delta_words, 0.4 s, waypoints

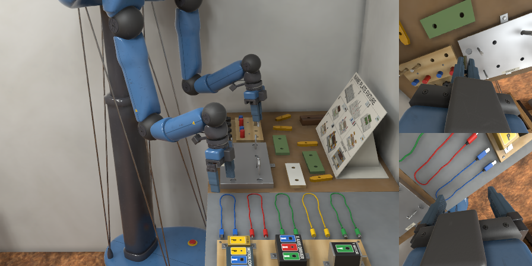R 47 826 1343, 10 99 -10, -49 -4 -87, 94. L 205 824 1818, 12 99 -8, -53 0 -85, 11. Base. Camera 964, -1 44 90, 100 3 0

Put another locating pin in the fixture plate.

R right 0 tipaway 0 L left 8 down 27 near 83 tipaway 2 tipleft 5 close 11 B500500499
